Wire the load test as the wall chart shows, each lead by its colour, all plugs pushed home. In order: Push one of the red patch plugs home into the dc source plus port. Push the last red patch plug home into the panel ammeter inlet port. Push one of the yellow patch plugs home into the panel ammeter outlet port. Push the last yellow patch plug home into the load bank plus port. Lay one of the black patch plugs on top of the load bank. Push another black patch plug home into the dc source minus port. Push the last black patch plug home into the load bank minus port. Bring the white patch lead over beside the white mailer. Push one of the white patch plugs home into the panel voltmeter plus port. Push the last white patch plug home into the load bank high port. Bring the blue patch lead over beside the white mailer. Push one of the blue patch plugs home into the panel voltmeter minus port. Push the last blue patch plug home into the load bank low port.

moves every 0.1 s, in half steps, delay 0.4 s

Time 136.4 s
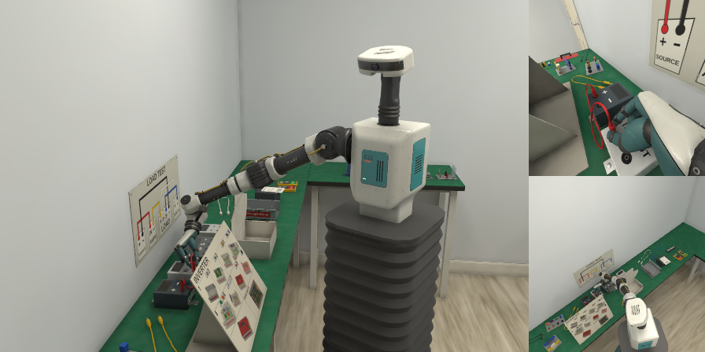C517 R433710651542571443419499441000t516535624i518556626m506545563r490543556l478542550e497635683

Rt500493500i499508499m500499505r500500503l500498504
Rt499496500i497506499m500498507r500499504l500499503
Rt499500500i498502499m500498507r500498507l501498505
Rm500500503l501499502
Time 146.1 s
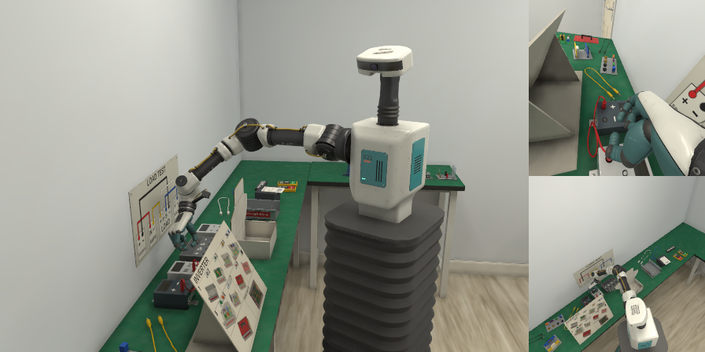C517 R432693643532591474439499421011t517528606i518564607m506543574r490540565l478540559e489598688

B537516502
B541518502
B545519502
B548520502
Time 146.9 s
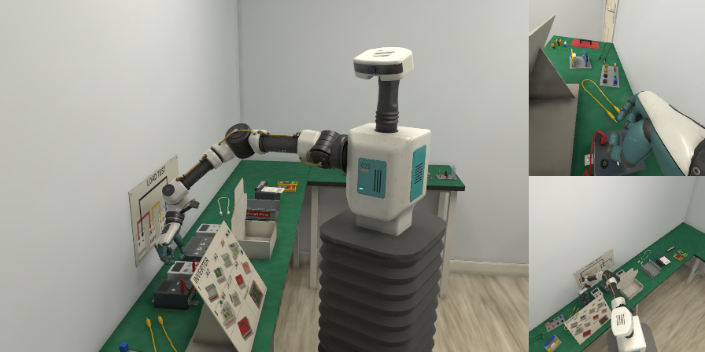C517 R425692615532591474440499420011t517528606i518565608m506544574r490540566l478539560e481598661

B548521502
B546520502
B543519502
B539517502
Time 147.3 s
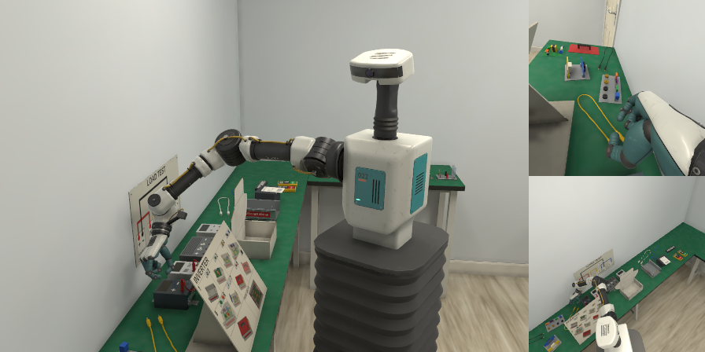C517 R418693591532591474440499420011t517528606i518565608m506544574r490540566l478539560e474598637

B535515502
B529512502
B523510501
B516507500
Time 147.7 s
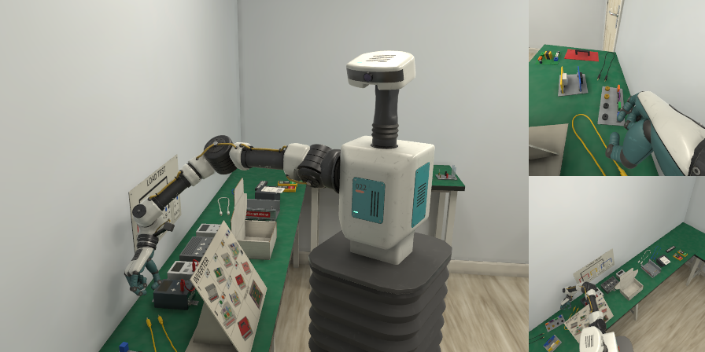C517 R412693568533591475441499419011t517528606i518565608m506544574r490540566l478539560e468598615

B510504500
hold
hold
R513516520505500504500 B500500500
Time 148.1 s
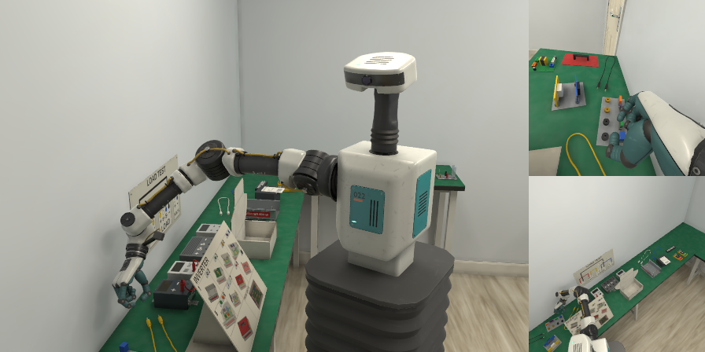C517 R409693554533591475441499419011t517528606i518565608m506544574r490540566l478539560e464598601

R515538537509500505500
R517558556512502507500
R515562569511504509500
R515560585510506510500
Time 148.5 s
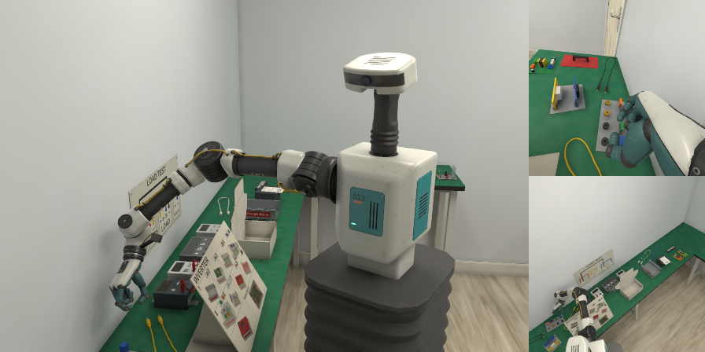C517 R408693551533591475441499419011t517528606i518565608m506544574r490540566l478539560e463598598

R515556595507508510500
R510548601507510513500
R506540600508512516500
R498532597508514519500
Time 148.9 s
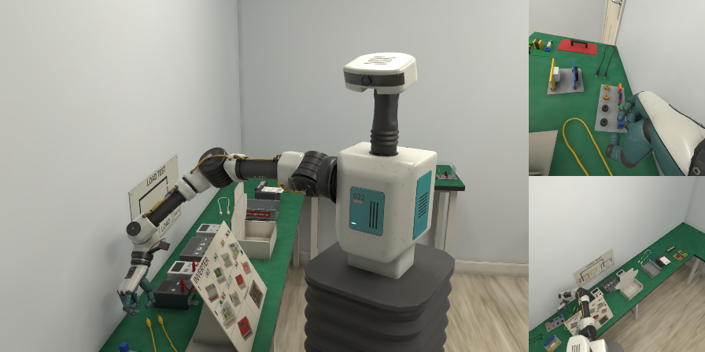C517 R410704562529594481440502420011t517528606i518565608m506544574r490540566l478539560e467605602

R492526590510516520500
R488518571509516517500
R488510551509514515500
R494504528
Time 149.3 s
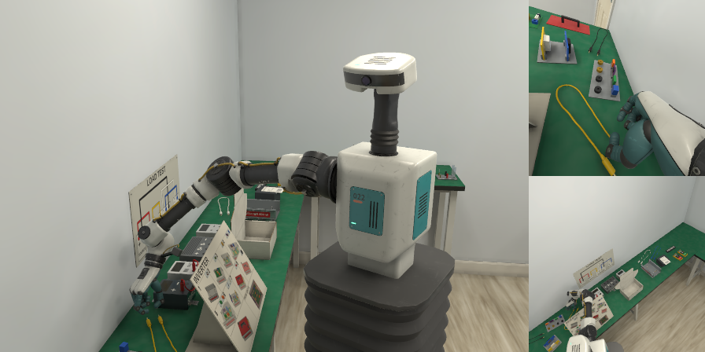C517 R410715582519597484435500424011t517528606i517565608m506544574r490540566l478539560e472613607

hold
R502494497
hold
hold
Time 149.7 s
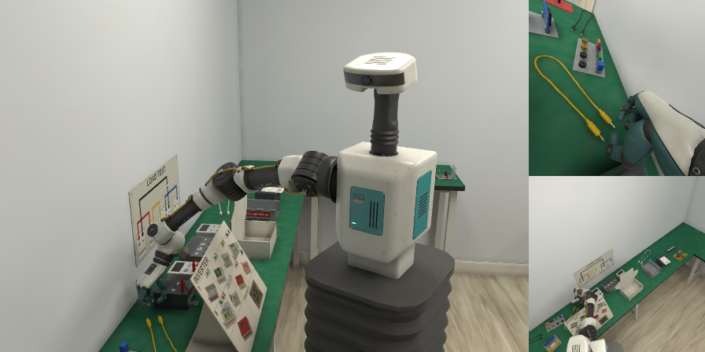C517 R407721599505599488427496432011t517528606i517565608m506544574r490540566l478539560e475618609

hold
hold
R500494493
hold
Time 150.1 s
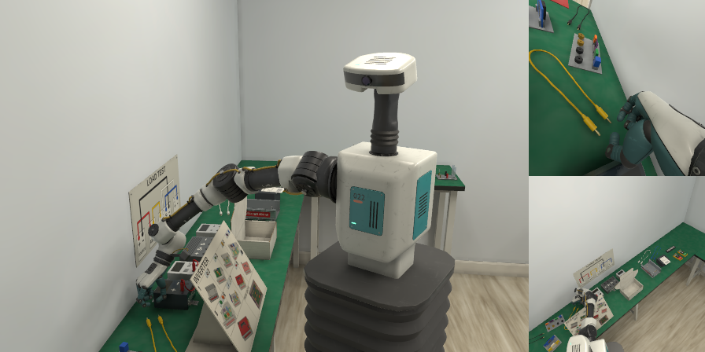C517 R407721600504599489427496432011t517528606i518565608m506544574r490540566l478539560e476619609

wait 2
R514504488
R524514478500498503500
R531518473499498504500
R529516472499498504500
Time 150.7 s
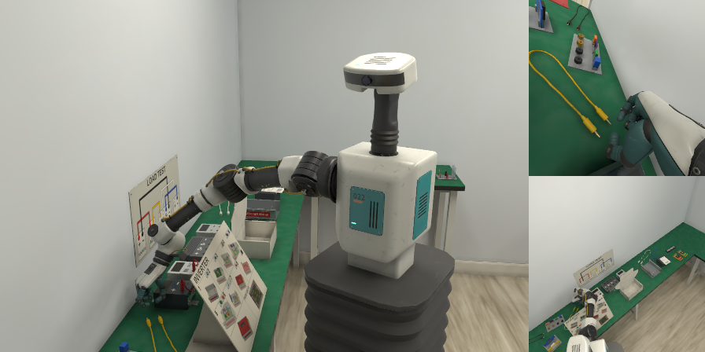C517 R406721600504599489427495432011t517528606i518565608m506544574r490540566l478539560e476619609

R525516474499496502500
R523516477499496502500
R517516485
R512518491
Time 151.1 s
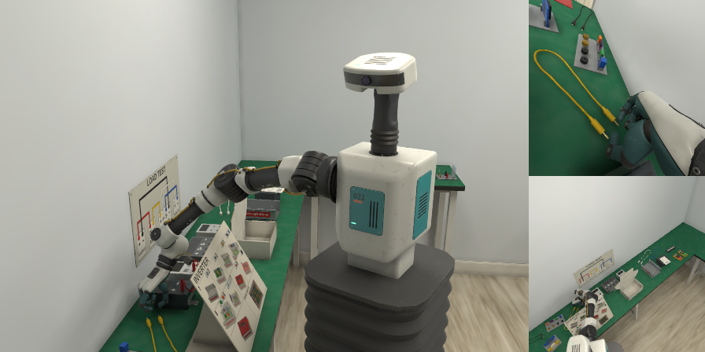C517 R410724597503599489427494432011t517528606i517565608m506544574r490540566l478539560e477619610

R506516495
R505512496
R502504497
hold
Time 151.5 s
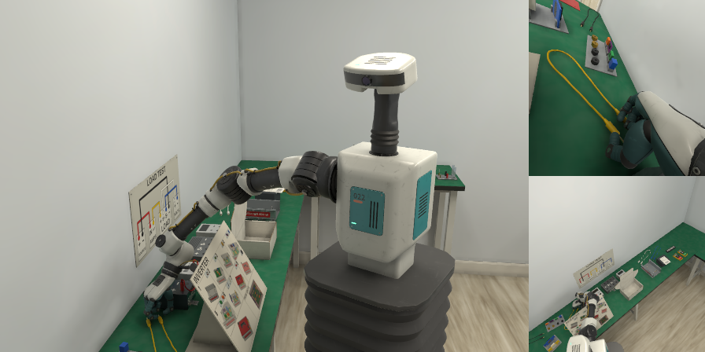C517 R414729593502599488429493430011t517528606i518565608m506544574r490540566l478539560e479621611

hold
hold
hold
R501494498
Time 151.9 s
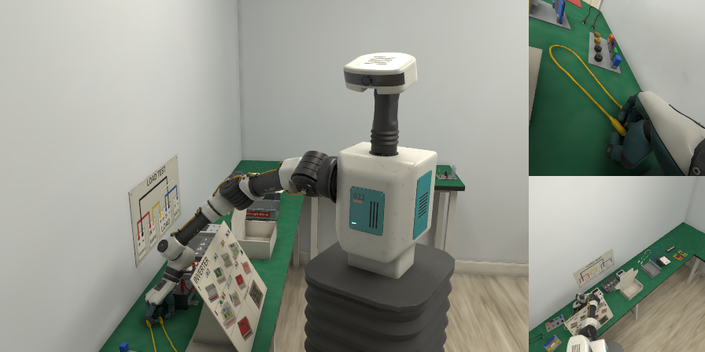C517 R414732592502599488429493430011t517528606i518565608m506544574r490540566l478539560e480626610

R500494500
hold
hold
hold
R502496497
